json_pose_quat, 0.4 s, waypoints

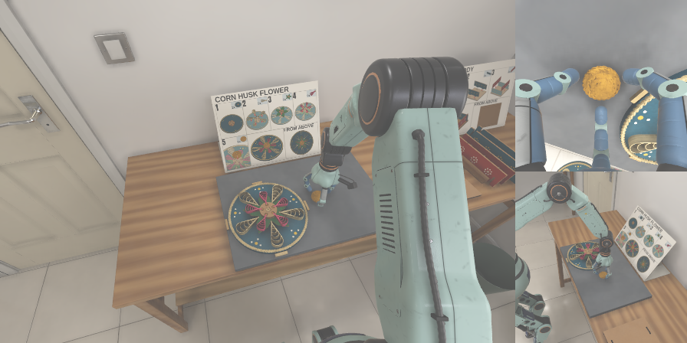R 467 -168 45, -1 0 -100, -11 99 0, 59, tips 0 -38 147, 32 19 147, -32 19 146. Base. Camera 47 188 755, 62 -19 -76, -29 -96 0
{"arm": {"position": [0.467, -0.168, 0.045], "rotation": [0.004, 0.054, -0.999, 0.001], "gripper": 0.059, "thumb": [0.000, -0.038, 0.147], "index": [0.032, 0.019, 0.147], "middle": [-0.032, 0.019, 0.146]}, "base": [0.000, 0.000, 0.000]}

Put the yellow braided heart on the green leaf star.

{"arm": {"position": [0.467, -0.168, 0.036], "rotation": [0.002, 0.055, -0.998, 0.002], "gripper": 0.050, "thumb": [0.000, -0.033, 0.147], "index": [0.028, 0.017, 0.147], "middle": [-0.028, 0.017, 0.146]}, "base": [-0.001, 0.000, 0.000]}
